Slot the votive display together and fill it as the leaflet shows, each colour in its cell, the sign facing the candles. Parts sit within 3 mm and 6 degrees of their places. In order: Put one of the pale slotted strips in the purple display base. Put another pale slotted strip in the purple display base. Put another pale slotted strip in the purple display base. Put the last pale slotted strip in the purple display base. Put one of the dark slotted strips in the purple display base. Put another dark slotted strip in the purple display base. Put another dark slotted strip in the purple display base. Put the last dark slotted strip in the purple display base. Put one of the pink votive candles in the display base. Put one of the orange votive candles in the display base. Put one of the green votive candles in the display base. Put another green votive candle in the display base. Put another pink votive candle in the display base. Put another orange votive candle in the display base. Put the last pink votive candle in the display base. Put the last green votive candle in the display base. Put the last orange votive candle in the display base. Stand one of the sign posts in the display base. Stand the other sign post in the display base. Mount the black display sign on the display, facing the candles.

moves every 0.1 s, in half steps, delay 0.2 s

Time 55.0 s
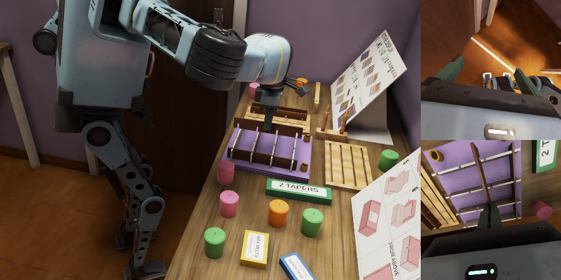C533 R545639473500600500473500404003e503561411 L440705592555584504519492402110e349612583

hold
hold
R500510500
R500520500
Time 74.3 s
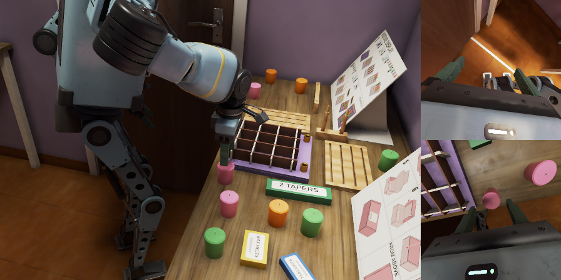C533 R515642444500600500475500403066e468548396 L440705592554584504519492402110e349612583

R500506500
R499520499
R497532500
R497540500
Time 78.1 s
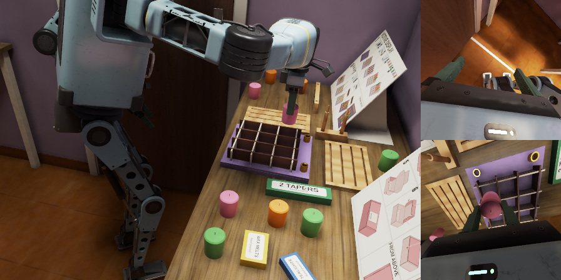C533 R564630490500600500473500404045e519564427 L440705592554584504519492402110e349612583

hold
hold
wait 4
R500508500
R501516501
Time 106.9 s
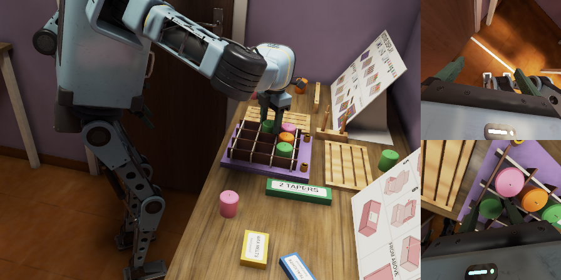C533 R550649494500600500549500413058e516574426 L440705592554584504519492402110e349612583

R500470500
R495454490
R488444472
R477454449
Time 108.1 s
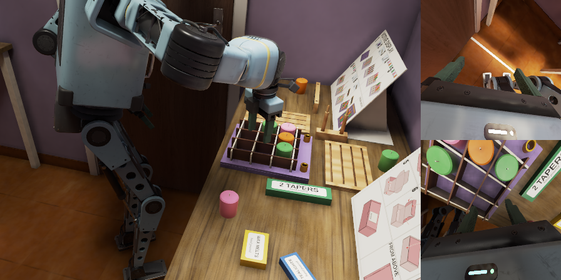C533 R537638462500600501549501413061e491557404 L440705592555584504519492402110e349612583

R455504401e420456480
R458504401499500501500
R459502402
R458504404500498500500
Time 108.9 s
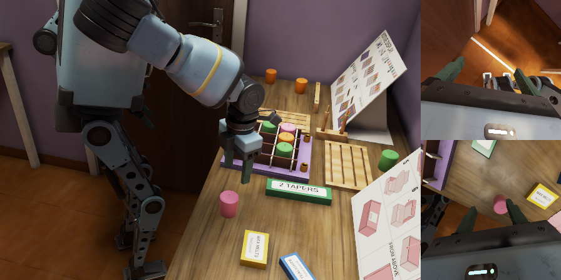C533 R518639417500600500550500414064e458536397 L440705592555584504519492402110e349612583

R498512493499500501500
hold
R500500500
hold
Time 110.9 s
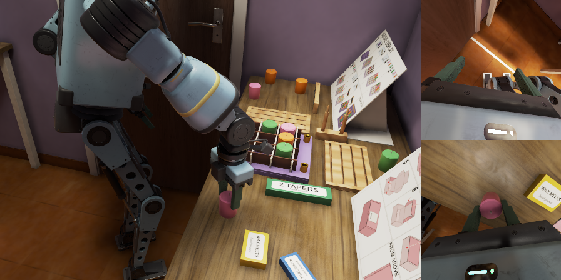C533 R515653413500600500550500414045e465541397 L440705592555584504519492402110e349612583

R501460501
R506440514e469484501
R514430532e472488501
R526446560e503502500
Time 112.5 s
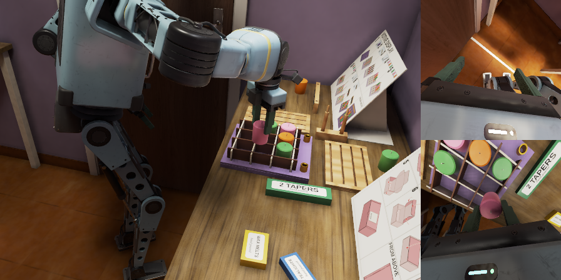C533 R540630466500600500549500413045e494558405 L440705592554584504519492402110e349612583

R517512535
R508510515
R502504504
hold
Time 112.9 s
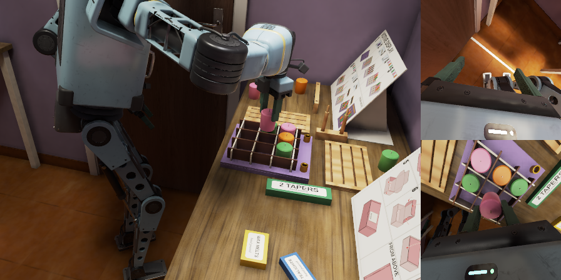C533 R546630480500600500549500413045e506565414 L440705592554584504519492402110e349612583

hold
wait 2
R500508500
R501516501e503500503
R501520501501500499500e503498503
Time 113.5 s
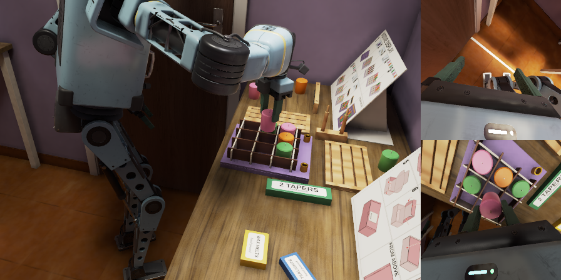C533 R546631480500600500549500413045e506564414 L440705592554584504519492402110e349612583

R503518500
R501526499
R500532500
R500536500
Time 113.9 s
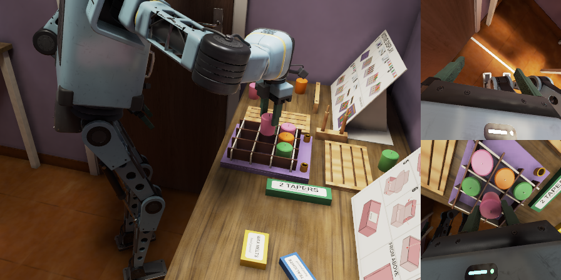C533 R547635480501600501549500413045e506565414 L440705592554584504519492402110e349612583

R500534500
R500532500
R500530500
R500528500
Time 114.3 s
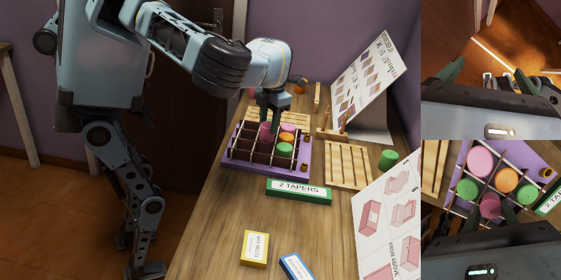C533 R547643480500600501549500413045e507568415 L440705592554584504519492402110e349612583

R500522500
R500512500
hold
hold
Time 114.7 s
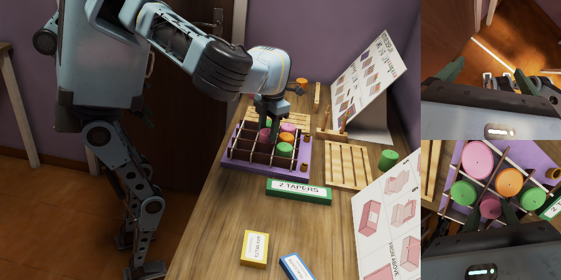C533 R547648480501600501549500413045e507569416 L440705592554584504519492402110e349612583

R500502500499500501512
hold
hold
R500500500
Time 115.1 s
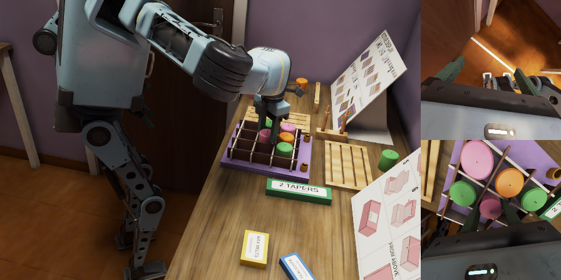C533 R546648480500600500549500413056e507569416 L440705592554584504519492402110e349612583

R500490500
R499470501
R503448506501504499500
R508436512500510500500
R515446522500520500500
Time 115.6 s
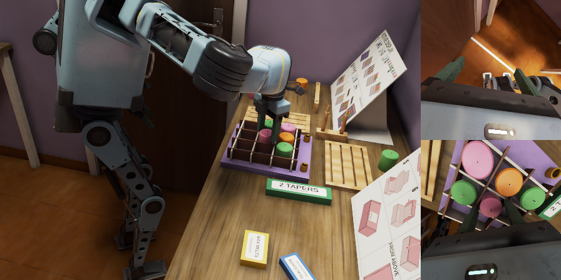C533 R546646480500600500549500413057e507568416 L440705592554584504519492402110e349612583

R524472536500530500500
R530494544500538500500
R530502547500540500500
R530502544500538500500
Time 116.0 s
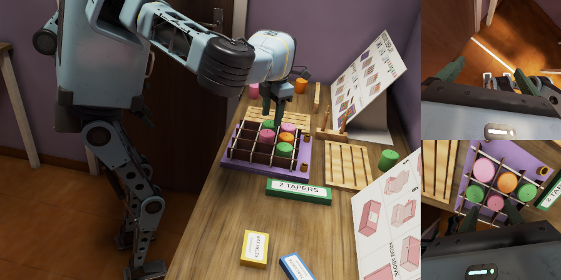C533 R550635485501600501536500407057e510567418 L440705592555584504519492402110e349612583

R530500544500538500500e533508541
R530500544500538500500
R530500544500538500500
R529502546500538500500
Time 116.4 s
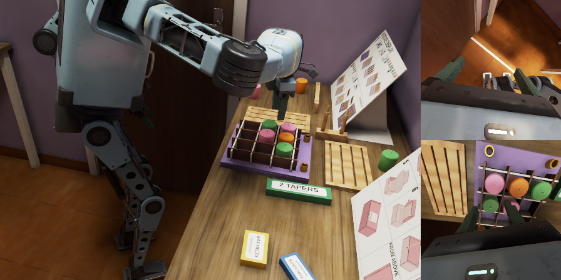C533 R556635494500600500507500400057e517571427 L440705592554584504519492402110e349612583

R529500546501540499500
R529502543501538499500
R529502543500536500500
R525500537500532500500
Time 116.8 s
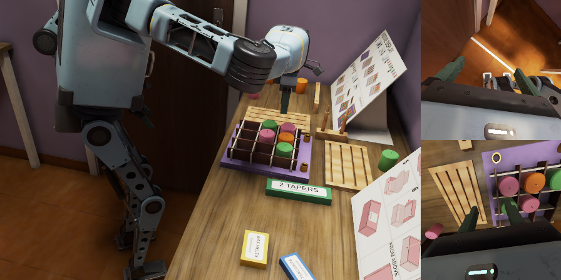C533 R562636504501600500478500402057e523574437 L440705592554584504519492402110e349612583

R518500528500524500500
R510500515500514500500
hold
hold
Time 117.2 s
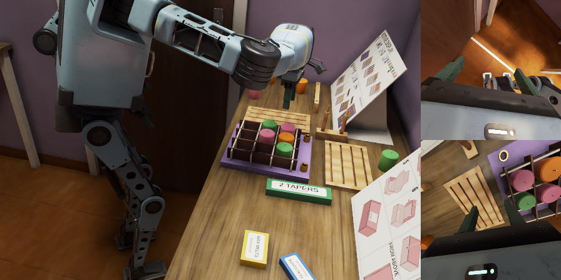C533 R567636512500600500455500411057e528576446 L440705592554584504519492402110e349612583

hold
hold
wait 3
B500500504
B500500515
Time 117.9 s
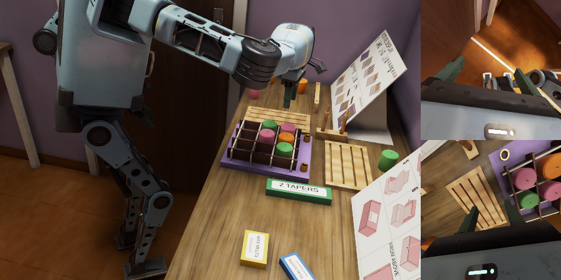C533 R567636513500600500454500411057e528576446 L440705592555584504519492402110e349612583

R500500500 B500500531
R500500500 B501500547
B501500559
B500500566
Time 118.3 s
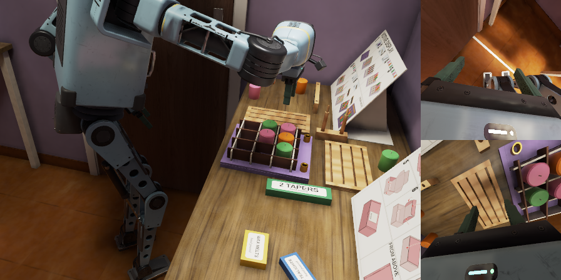C533 R569636522500600500460500408057e531576451 L436705593554584507525492403110e347612580

B500500569
B500500569
B501500563
B501500554
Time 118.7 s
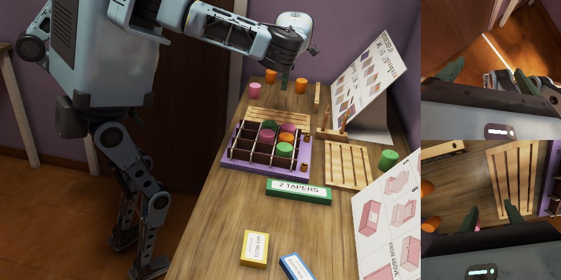C533 R568636554500600500481500402057e549576479 L423705594551584519546492411110e338612560

B500500540
B500500525
R499500499501500499500
hold
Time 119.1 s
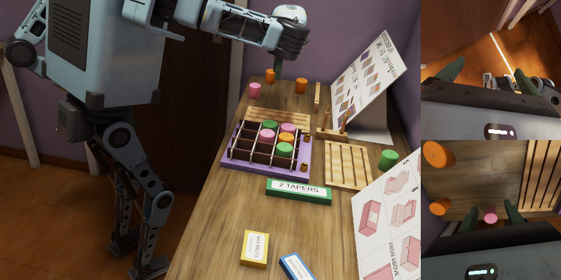C533 R565636572500600500494500400057e555576495 L416705593548584525557492418110e336612549

hold
hold
R500498500
hold
hold
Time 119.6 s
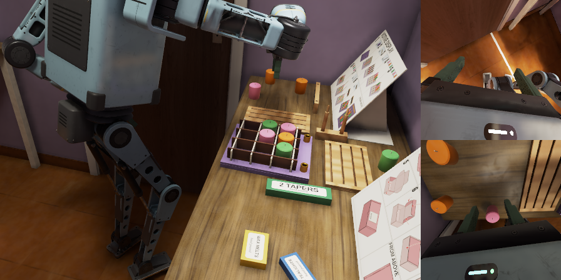C533 R565636572501600500494500400057e555576495 L416705593548584525557492418110e336612549

hold
R500500508501506501500
R502500521503514506503
R503500535505522510500
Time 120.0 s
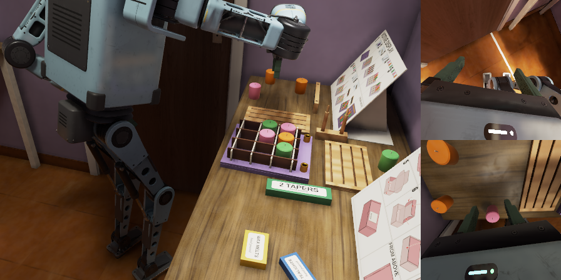C533 R565636572501600500494500400057e555576495 L416705593548584525557492418110e336612549

R504500542506530511500
R505500548508534512500
R506500552509534511500
R506498552509534511500
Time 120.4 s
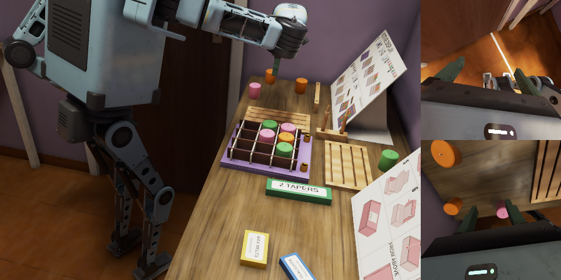C533 R565636581493600505472503404060e554578502 L416705594548584525557492418110e336612549

R506498552508536512503
R506498552508536512500
R506498552509534514500
R506498552509534514500
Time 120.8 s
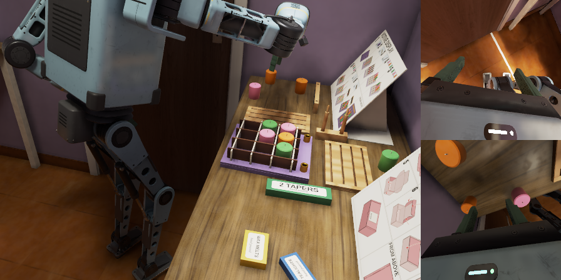C533 R566636593486598513448504415063e552579511 L416705593548584525557492418110e336612549

R506500552509536511500
R508498553509536511500
R509500552508534512503
R508504551508532512500
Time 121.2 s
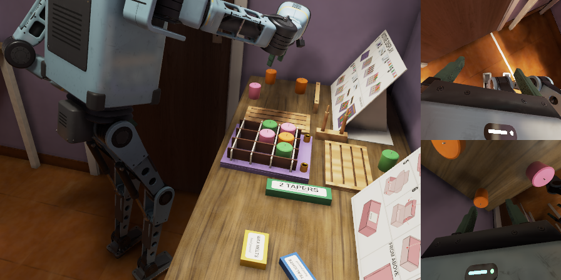C533 R568635604482596524427503432063e550580518 L416705593548584525557492418110e336612549

R506510546507530510500
R505524530505520507500
R503534514503510503500
R502526504
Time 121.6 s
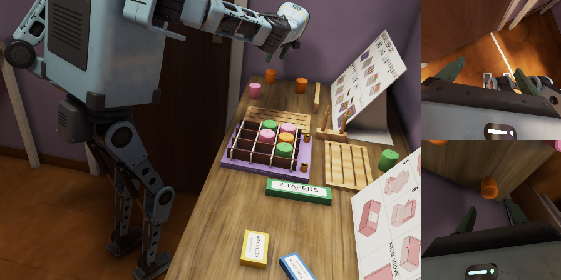C533 R569637613480593531415500447066e548581525 L416705593548584525557492418110e336612549

hold
R500500500500500500500
hold
hold
R496514502
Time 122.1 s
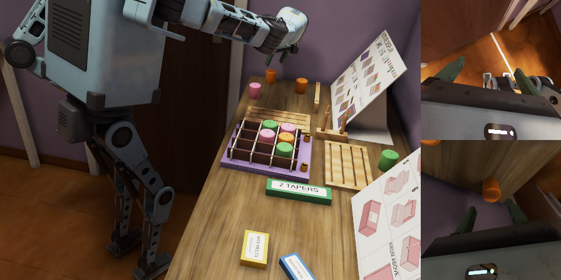C533 R569641614480593532414499450066e546583526 L416705593548584525557492418110e336612549

R490528502
R489540503
R494540503501500499500
R499538501
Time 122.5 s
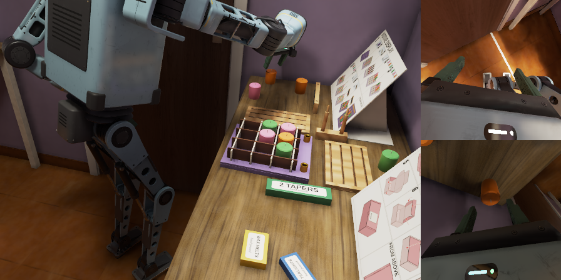C533 R567646614480593532414499450066e545585527 L416705593548584525557492418110e336612549

R499530499
R500514500
hold
hold
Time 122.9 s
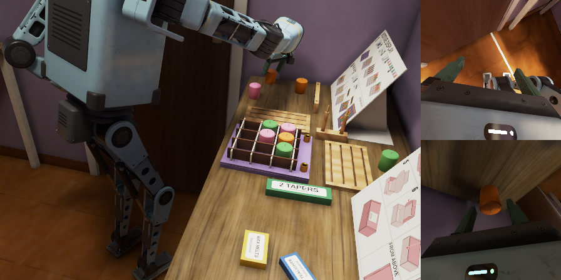C533 R567652614481593533414500450066e543587528 L416705593548584525557492418110e336612549

R500500500500500500460
R500500500500500500460
R500500500500500500460
R500500500500500500460
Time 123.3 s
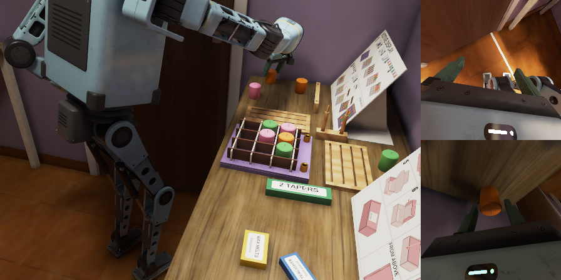C533 R567652614481593533414500450051e543588528 L416705593548584525557492418110e336612549

R500496500500500500490
R500480500500500500490
R500458497500500500490
R497436483500496500500
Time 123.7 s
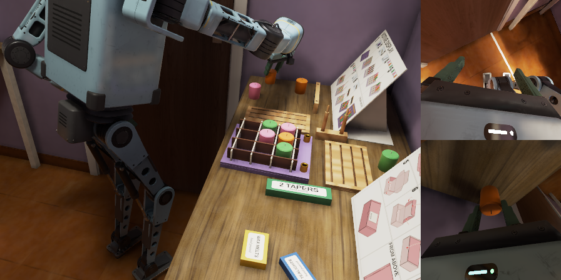C533 R567652614481593533414500450044e543588528 L416705593548584525557492418110e336612549

R491426462500488500500
R486438430500478500500
R479460405499472501500
R477474392499468501500
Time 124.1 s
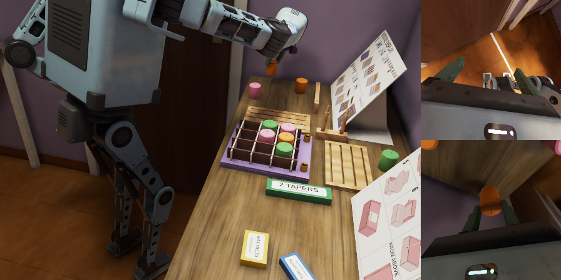C533 R566638609480593532417501445044e548584521 L416705594548584525557492418110e336612549

R477476389499466501500
R477476389499466501500
R476478388499466501500
R476482388499466501500
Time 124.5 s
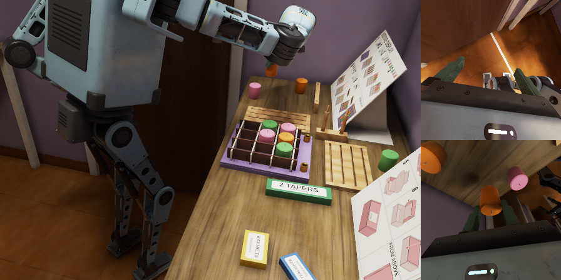C533 R561631583472593525434500425044e553581495 L416705593548584525557492418110e336612549

R479486388499464501500
R479488388499464501500
R479488388499466501500
R477490386499466501500
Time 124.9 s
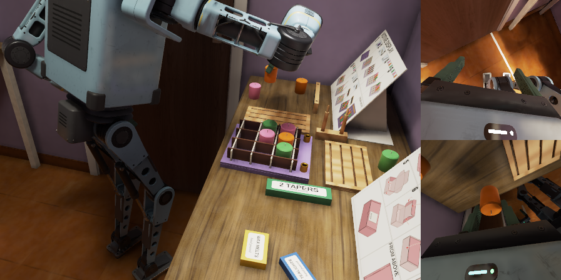C533 R558628562467593518452500412044e553578481 L416705593548584525557492418110e336612549

R479490388500466500500
R479490388500466500500
R479488388499466501500
R480490389499466501500
